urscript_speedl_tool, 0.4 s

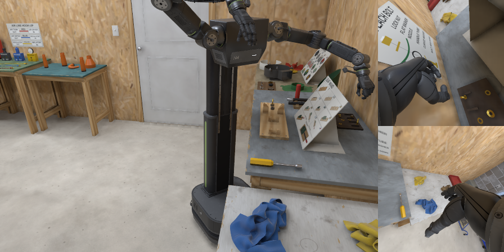R 218 177 1117, 0 100 0, 44 0 -90, 81, tips 13 -10 103, 18 89 104, 3 90 105, -11 90 102, -24 88 86. L 902 531 1395, 7 99 9, 0 -9 100, 12, tips 15 -22 91, 14 -57 92, 5 -36 62, -9 -34 56, -18 -33 50. Base. Camera 1595, -1 43 90, 100 3 0

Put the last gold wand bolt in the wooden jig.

speedl(in_tool([0.001, -0.001, 0.000, 0.00, 0.00, 0.00]), a=5) # right
rq_move(0) # right
set_thumb([0.000, 0.000, 0.000]) # right
set_index([0.000, 0.000, 0.000]) # right
set_middle([0.000, 0.000, 0.000]) # right
set_ring([0.000, 0.000, 0.000]) # right
set_little([0.000, 0.000, 0.000]) # right
speedl(in_tool([-0.040, 0.020, 0.211, 0.38, 0.17, -0.12]), a=5) # left
rq_move(217) # left
set_thumb([0.000, 0.000, 0.000]) # left
set_index([0.000, 0.000, 0.000]) # left
set_middle([0.000, 0.000, 0.000]) # left
set_ring([0.000, 0.000, 0.000]) # left
set_little([0.000, 0.000, 0.000]) # left
set_base([0.000, 0.000, 0.000])
